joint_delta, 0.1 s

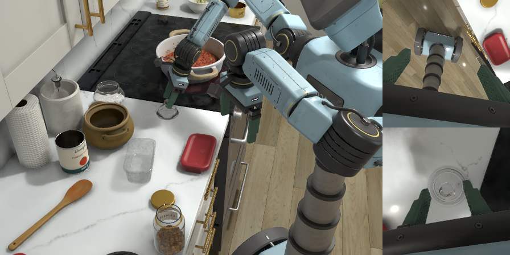R joints 18 110 -56 119 70 -32 47, 305 -539 68, 35 -10 -93, -26 -97 1, 54. L joints 111 12 -81 96 -67 100 -92, 356 -14 344, 0 0 -100, 0 -100 0, 110. Torso joints 382. Camera 848 681 1007, -36 -69 -63, -89 46 0

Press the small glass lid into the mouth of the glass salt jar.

R497486501491488496505500
